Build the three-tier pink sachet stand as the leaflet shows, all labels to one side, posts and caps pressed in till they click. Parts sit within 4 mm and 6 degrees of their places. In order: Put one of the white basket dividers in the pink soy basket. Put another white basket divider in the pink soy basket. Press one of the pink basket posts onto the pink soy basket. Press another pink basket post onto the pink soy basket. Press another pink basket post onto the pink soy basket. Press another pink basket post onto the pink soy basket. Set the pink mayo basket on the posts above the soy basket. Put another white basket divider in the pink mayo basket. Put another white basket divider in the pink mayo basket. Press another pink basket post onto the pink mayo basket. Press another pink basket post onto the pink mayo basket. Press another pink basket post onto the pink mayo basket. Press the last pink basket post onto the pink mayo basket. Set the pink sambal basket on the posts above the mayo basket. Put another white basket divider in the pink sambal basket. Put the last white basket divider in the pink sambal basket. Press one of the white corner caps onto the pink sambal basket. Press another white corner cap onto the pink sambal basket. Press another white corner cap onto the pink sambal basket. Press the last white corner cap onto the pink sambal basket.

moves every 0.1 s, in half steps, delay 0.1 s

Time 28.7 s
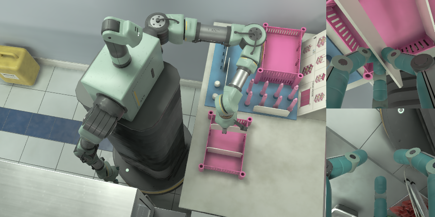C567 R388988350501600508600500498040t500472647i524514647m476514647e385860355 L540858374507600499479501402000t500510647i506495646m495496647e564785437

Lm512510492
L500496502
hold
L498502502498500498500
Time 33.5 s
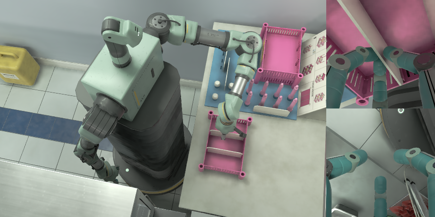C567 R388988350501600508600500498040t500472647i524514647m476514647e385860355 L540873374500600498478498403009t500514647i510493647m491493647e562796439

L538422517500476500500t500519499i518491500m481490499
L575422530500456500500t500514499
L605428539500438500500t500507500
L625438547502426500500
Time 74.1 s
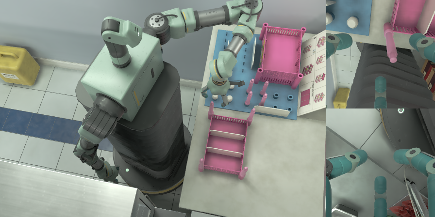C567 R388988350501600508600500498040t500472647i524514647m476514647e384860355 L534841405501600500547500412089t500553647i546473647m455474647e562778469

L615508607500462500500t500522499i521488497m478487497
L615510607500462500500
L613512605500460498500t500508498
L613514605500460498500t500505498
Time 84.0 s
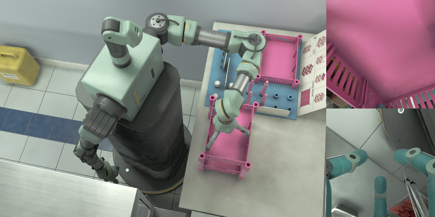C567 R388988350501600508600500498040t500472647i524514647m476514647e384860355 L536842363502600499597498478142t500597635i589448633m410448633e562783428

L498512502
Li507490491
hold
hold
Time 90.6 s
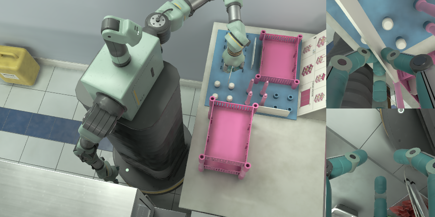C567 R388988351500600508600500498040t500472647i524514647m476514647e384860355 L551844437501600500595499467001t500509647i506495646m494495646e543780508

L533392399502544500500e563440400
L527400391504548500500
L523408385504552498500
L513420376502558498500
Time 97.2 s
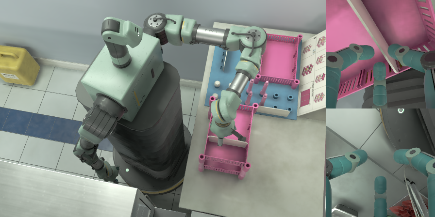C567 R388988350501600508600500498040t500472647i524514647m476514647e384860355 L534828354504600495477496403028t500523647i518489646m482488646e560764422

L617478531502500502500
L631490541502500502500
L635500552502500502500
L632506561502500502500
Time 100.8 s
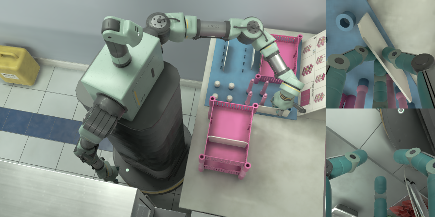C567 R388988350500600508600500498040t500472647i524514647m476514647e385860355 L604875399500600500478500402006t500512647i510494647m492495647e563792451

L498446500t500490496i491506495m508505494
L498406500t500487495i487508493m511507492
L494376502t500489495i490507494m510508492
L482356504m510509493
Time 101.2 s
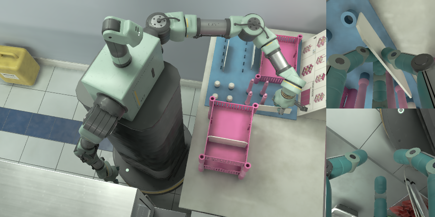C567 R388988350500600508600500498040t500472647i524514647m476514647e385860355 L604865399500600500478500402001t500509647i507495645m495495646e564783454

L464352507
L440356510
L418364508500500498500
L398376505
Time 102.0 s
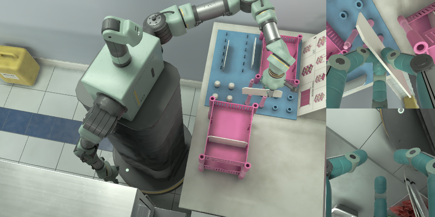C567 R388988351501600508600500498040t500472647i524514647m476514647e385860355 L579821399503600499478499402001t500509647i507495645m495495646e561758467

L374462415
L389484399500500496500
L405500390m508510493
L429508402
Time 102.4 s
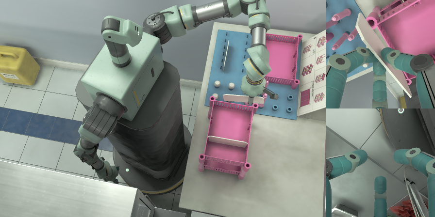C567 R388988350500600508600500498040t500472647i524514647m476514647e385860355 L560815387506600499478500402001t500509647i507495645m495495646e562754457

L450512423498498498500
L473506457
L488502482e501514478
Le502510494
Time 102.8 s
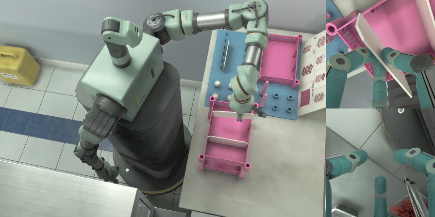C567 R388988350501600508600500498040t500472647i524514647m476514647e385860355 L550817372507600499479500402001t500509647i507495645m495495646e562755441

hold
hold
Lt499489494i492506495m507510494
hold
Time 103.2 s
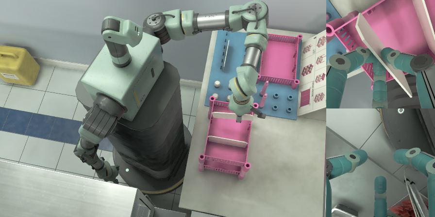C567 R388988351500600508600500498040t500472647i524514647m476514647e385860355 L550817371507600498479500402001t500509647i507495645m495495646e562756441

L498498502
L500500504
hold
hold
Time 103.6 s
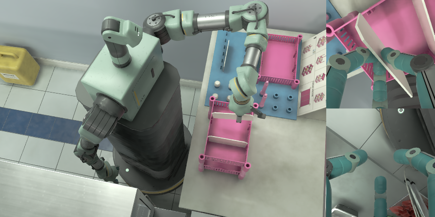C567 R388988350501600508600500498040t500472647i524514647m476514647e385860354 L550818371507600498479500402001t500509647i507495645m495495646e562756441

hold
Lt499488493
hold
L498496502498502504500
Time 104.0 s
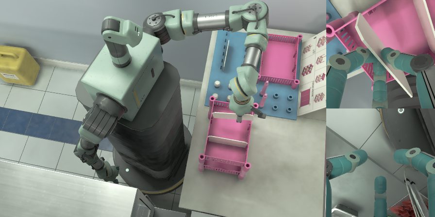C567 R388988350501600508600500498040t500472647i524514647m476514647e385860354 L551818372507600498479500402001t500509646i507494645m494495646e562756441

L498496502496504508500t499488494i493506496
L500498502492506514500
L500498502490508516500
L500498502492506514500
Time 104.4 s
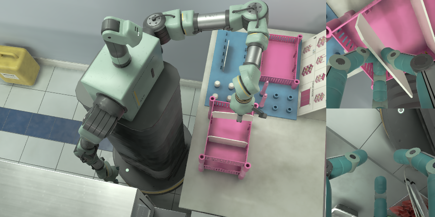C567 R388988350501600508600500498040t500472647i524514647m476514647e385860354 L551818371500600494476495403001t500509647i507494646m494495646e563759444

L498498502
Lt499488493m506510494
hold
hold
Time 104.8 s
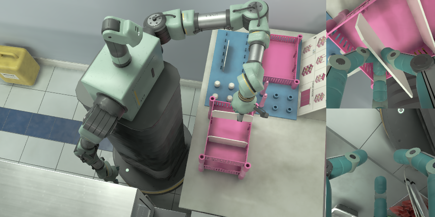C567 R388988350500600508600500498040t500472647i524514647m476514647e385860354 L551818372497600493475492404001t500509646i507494646m494495646e563760445

hold
hold
L498502502
L496508500500502500500
L496512500502502498500
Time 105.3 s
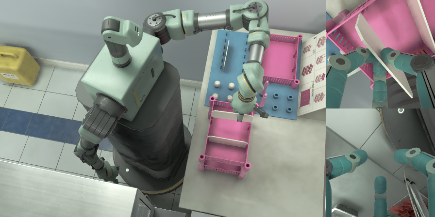C567 R388988350501600508600500498040t500472647i524514647m476514647e385860354 L550818371497600493475492404001t500509646i507494645m494495646e563760445

L496512498
L498512500
L498512500
L498510502
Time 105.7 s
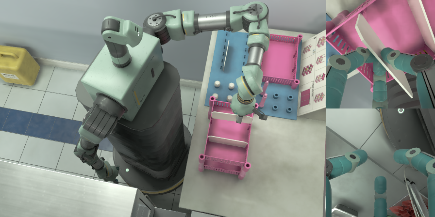C567 R388988350501600508600500498040t500472647i524514647m476514647e385860354 L550821371497600494474493404001t500509646i507494645m494495646e563761444

L496506504
L492504504t499488494
L490506504t499488494
L492508502500500502500t499488494
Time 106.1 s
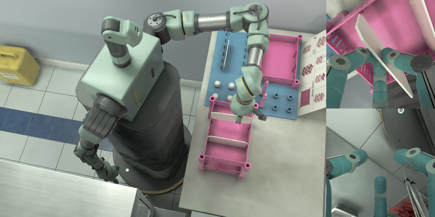C567 R388988350501600508600500498040t500472647i524514647m476514647e385860354 L549823371497600494474493404001t500509647i507494645m494495646e564762444

L496510502t499488494
L500512500500500504500t499488494
L500512500t499488494
L500512500500500504500t499488494
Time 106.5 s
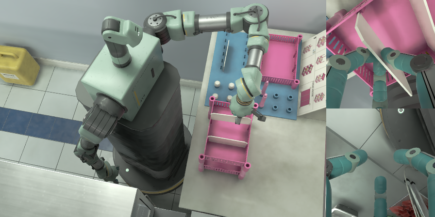C567 R388988350500600508600500498040t500472647i524514647m476514647e385860354 L549825371496600494474493404001t500509647i507494645m494495646e564764444

L500510502502500504500t499488494
L500510502502500504500t499488493m506510495
L500512500502500504500t499488493
L502512500500500504500t499488494
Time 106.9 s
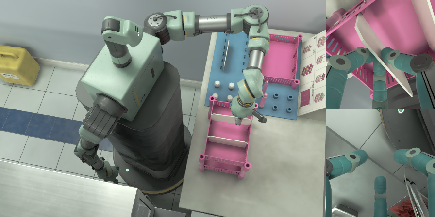C567 R388988350500600508600500498040t500472647i524514647m476514647e385860354 L550827371494600495474493404001t500509647i507494646m494495646e564765444

L502512500500500506500t499488494
L502510502t499488494
L500510502t499488493i494506496m507511494
L500510502t499488493
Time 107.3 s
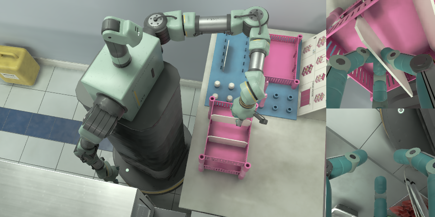C567 R388988350501600508600500498040t500472647i524514647m476514647e385860354 L550830371491599495474493404001t500509647i507494646m494495646e564768444

L498512500t499488493m507510494
L498512500t499488494m506510495
L498512500t499488494
L498512500t499488494
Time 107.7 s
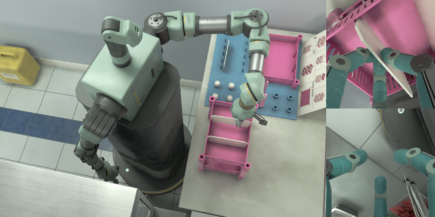C567 R388988350500600508600500498040t500472647i524514647m476514647e385860354 L550832371491599495474493404001t500509647i507494646m494495646e564769444

L498512502t499488494m507511494
L498512502t499488494
L498510502t499488493m507510494
L498512502t499488493
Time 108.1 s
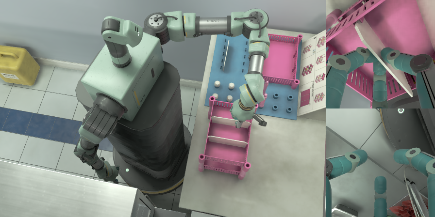C567 R388988350501600508600500498040t500472647i524514647m476514647e385860354 L550835371491599495474493404001t500509647i507494646m494495646e564771444

L500512502t499488493
L500510502t499488494
L500506500t499488494
Lt499488494
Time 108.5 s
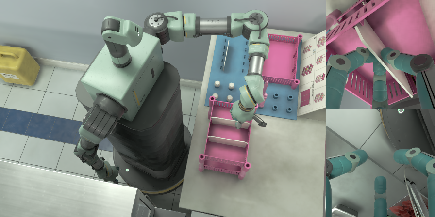C567 R388988350501600508600500498040t500472647i524514647m476514647e385860354 L551837371491599495474493404001t500509647i507494646m494495646e565772444

Lt499488494
L498500502t499488494
Lt499488494
Lt499492495i496504497m505506496
Lt500498499i499501499m501502499
L498498502t500501500i501500500m499500500
Lt500502500i502499500m498499500
L498492502t500503500i503499500m497499500
L498470500t500504500i504498500m495498500
L498446504t500512500i512494501m487494500
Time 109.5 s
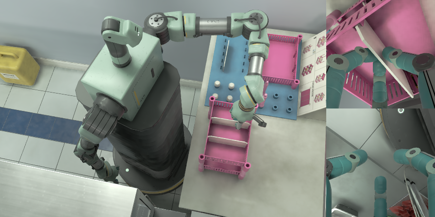C567 R388988350500600508600500498040t500472647i524514647m476514647e385860354 L551836371491599495474493404007t500512647i509493645m492494646e565771444

L502434514t500519499i519490501m481490500
L511436532502500498500i514493501
L528454565502498496500i508496500
L545474599504496494500t500503500i503499500m496498500
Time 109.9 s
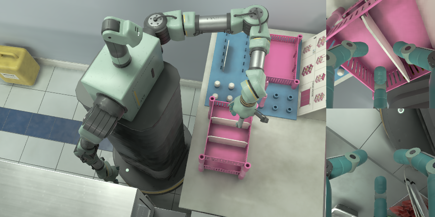C567 R388988350501600508600500498040t500472647i524514647m476514647e385860354 L552826374491600495474493404044t500531646i526484647m475485646e564764448

L557498627504494492500
L564518638506494492500
L564542638506494492500
L557562627506494492500
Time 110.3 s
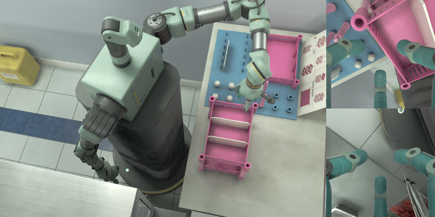C567 R388988350501600508600500498040t500472647i524514647m476514647e385860354 L562826395496600497477497403048t500532646i527484647m472484646e561764470

L543586597504496494500
L528596565504498494500
L513594536
L504576514
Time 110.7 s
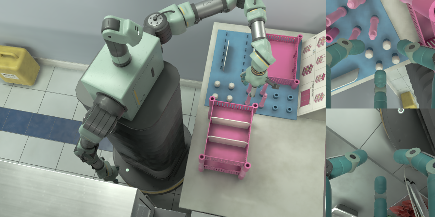C567 R388988351500600508600500498040t500472647i524514647m476514647e385860354 L570842412500600500479499402048t500532646i527484647m472484646e559772480

L500546502
hold
hold
L496498500
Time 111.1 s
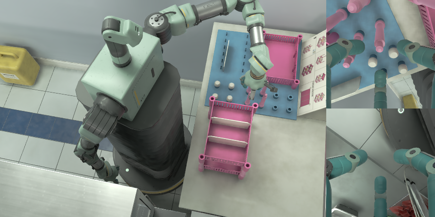C567 R388988350500600508600500498040t500472647i524514647m476514647e385860354 L571850413500600500480500402048t500532646i527484647m472484646e559776480

hold
hold
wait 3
L498524498t500496500i496503500m504503500
L498550496t500489500i490506500m510506500
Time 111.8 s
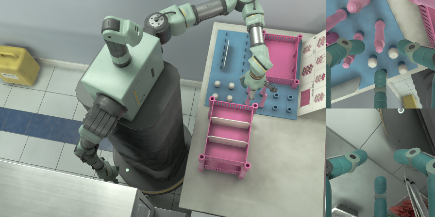C567 R388988350500600508600500498040t500472647i524514647m476514647e385860354 L571850413500600500480500402048t500532646i527484647m472484646e559776480

L498566496t500489500i490506500
L500558498t500489500i489506500m510506500
L498540498498500500500t500489500i490506500m510506500
L498522500t500493497i490506495m510506495
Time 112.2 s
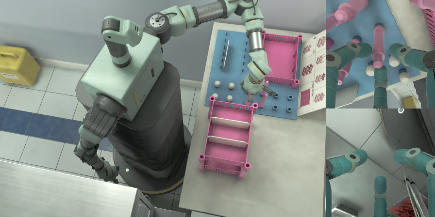C567 R388988350500600508600500498040t500472647i524514647m476514647e385860354 L571861412500600500480500402021t500519646i516491647m483490647e559782478

Lt500498500i497502500m502501500
Lt500493497i489506495m510505495
Lt500481491i476513485m523513486
Lt500472481i465519469m534519471
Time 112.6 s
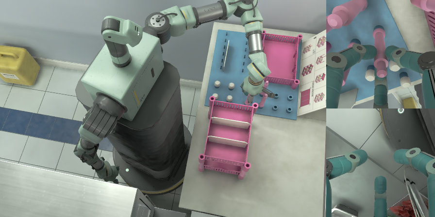C567 R388988351501600508600500498040t500472647i524514647m476514647e385860354 L571862412500600499480499402013t500514646i512494647m487493646e559783479

Li465519469m534519471
Lt500475483i467518471m533518473
L496500500t500476485i468518473m532518475
L496496500m532518474
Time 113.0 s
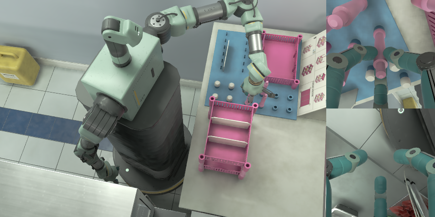C567 R388988350500600508600500498040t500472647i524514647m476514647e385860354 L571862412500600499480499402011t500512645i511494646m487493645e559783479

L496474500
L498446500
L498404498
L496374498
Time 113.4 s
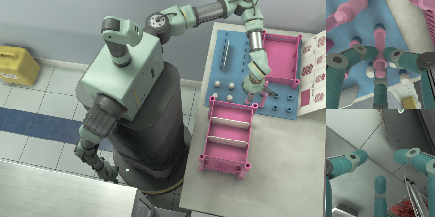C567 R388988350500600508600500498040t500472647i524514647m476514647e385860354 L571855412500600499480499402011t500513645i512494646m487493645e559779480

L496352496t500477485m531518475
L494344490
L493342478
L491344460502498502500
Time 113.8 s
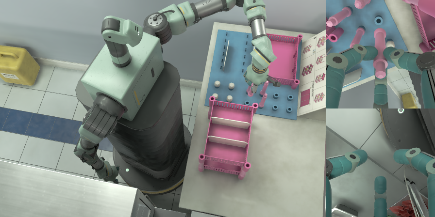C567 R388988351501600508600500498040t500472647i524514647m476514647e385860354 L571829411500600499480499402011t500513645i511494646m487493645e558765480

L486356436502496502500
L482372410502494500500
L477400385500492500500
L472426365500490500500
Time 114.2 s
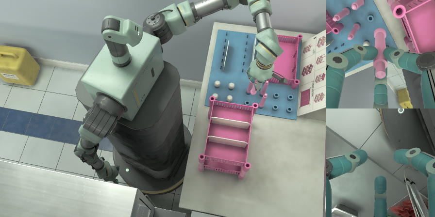C567 R388988350500600508600500498040t500472647i524514647m476514647e385860354 L569806397500600500483500401011t500513645i511494646m487493645e560752466

L470454351500490500500
L470472347500490500500
L470488343500490498500
L470498345500490498500
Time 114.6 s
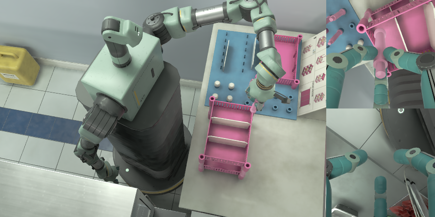C567 R388988350500600508600500498040t500472647i524514647m476514647e385860354 L564800370500600500489500401011t500513645i511494646m487493646e560747440

L470508345498490498500
L470512347498490500500
L472516349498490500500i468517473m532517475
L474518359498490498500
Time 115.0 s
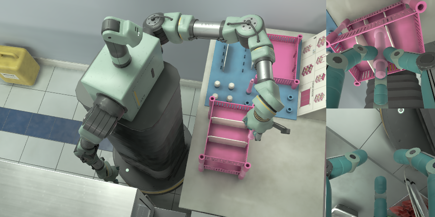C567 R388988350500600508600500498040t500472647i524514647m476514647e385860354 L560802346499600500494500400011t500513645i511494646m487493646e555748419

L479518383498492498500
L484514414498494498500
L491508452
hold
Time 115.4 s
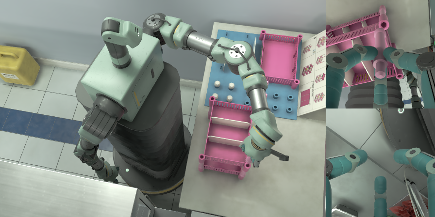C567 R388988350501600508600500498040t500472647i524514647m476514647e385860355 L556805325500600500499500400011t500513645i511494646m487493646e543751394

hold
hold
hold
hold
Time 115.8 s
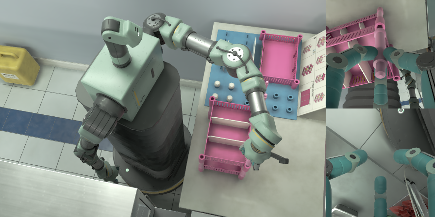C567 R388988350501600508600500498040t500472647i524514647m476514647e385860355 L556806325500600500499500400011t500513645i511494646m487493646e543752394

hold
hold
L498498506
hold
